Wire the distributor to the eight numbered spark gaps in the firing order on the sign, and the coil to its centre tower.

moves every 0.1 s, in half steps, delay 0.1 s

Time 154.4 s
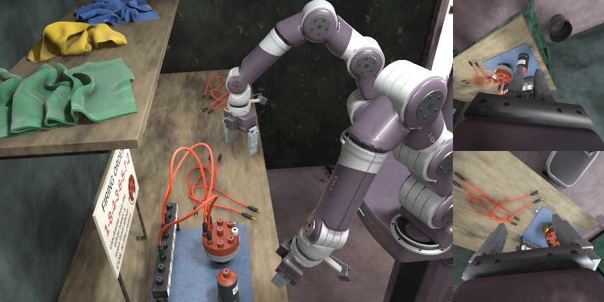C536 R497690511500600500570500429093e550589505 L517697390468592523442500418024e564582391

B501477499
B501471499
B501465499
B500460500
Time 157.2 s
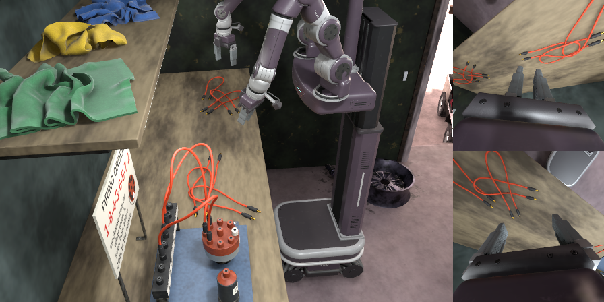C536 R483690687500600500568500427093e537589679 L500697565469592523440500420024e548582564

B500458499
B501463499
B501468499
B500474500
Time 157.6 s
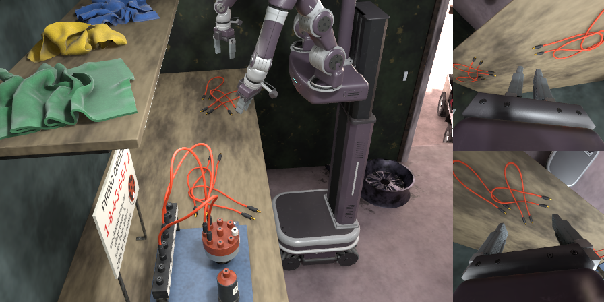C536 R482690706500600500568500427093e535589698 L499697584469592523440500420024e546582583

B500480500
B501486500
B501491500
hold
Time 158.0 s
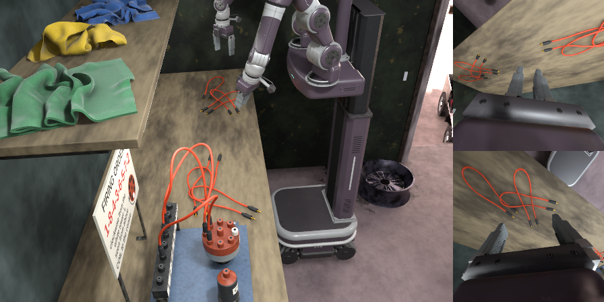C536 R481690715500600500568500427093e535589707 L498697593469592523440500420024e546582592

hold
hold
hold
hold
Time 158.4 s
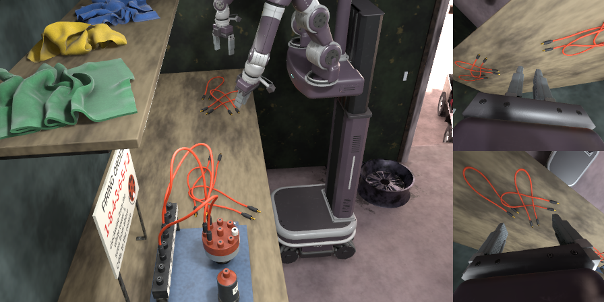C536 R481690715500600500568500427093e535589708 L498697594469592524440500420024e545582593

hold
R504506504497508501460 L499506520502504501482
R509514504497516501460 L498516539504508502500
R510522507496524500460 L497528565505514503500
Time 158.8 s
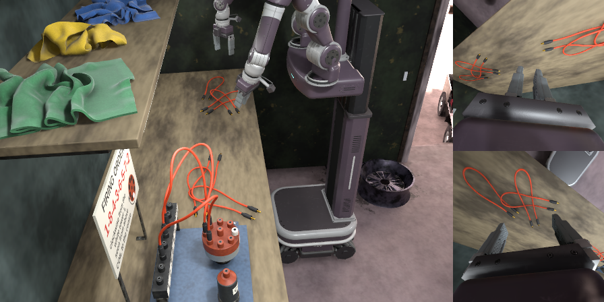C536 R481691715500600499566500425079e535589708 L498697595469592524439501421022e545582593

R513528511493528501470 L497534583509518504500
R514534512493532501500 L497540597509522504500
R516534512493536501500 L496542603509522504500
R516534512493538501500 L497542606509522504500
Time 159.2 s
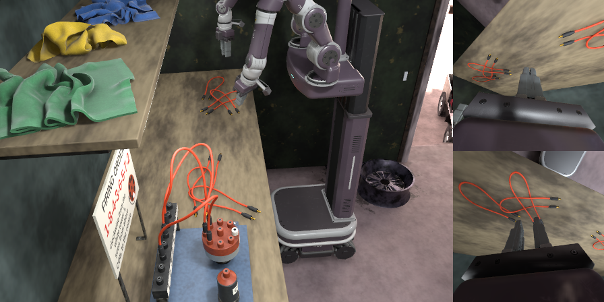C536 R483697717499600495550496414023e533591710 L496705611471590532430503429001e536587598

R514534512494538499500 L498542604511522505500
R515536510496538500500 L497542601511520505500
R515536510496536500500 L497544601508520506500
R516536512496536500500 L497544601506518505500
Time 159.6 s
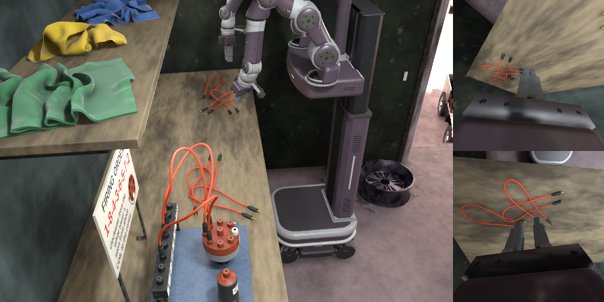C536 R486705720497600491524492403023e531594713 L495715633474587542420505441001e526597608

R516534512496538500500 L497542601507516504500
R516534512496538498500 L497542601507514504500
R515536510496536498500 L497542601506514505500
R514536512498536499500 L495542600506512505500
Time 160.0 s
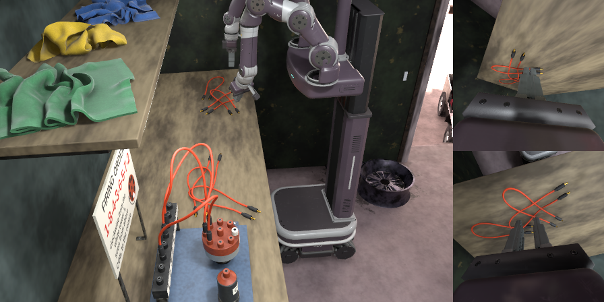C536 R489713722495599489496489401023e529597717 L494724654477585548413505451001e519607623

R516536512499538497500 L495542600504510504500
R516536512499538497500 L495542600504510504500
R516536512499538497500 L496542598504508504500
R517536511500538496500 L496540594502506505500
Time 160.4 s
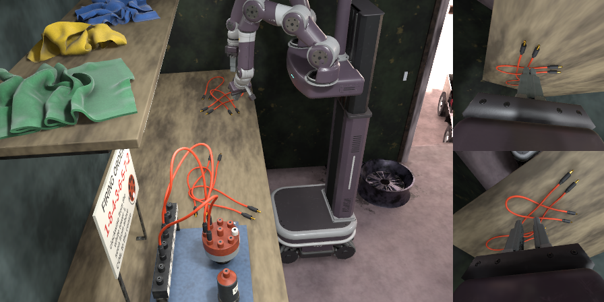C536 R492721725494599489469488406023e526602720 L492734676479583552409503459001e518618639

R517534511502538496500 L497538588502506505500
R518536513502536496500 L497528570502504505500
R518536513502536496500 L498520548
R517538511502538496500 L498508526
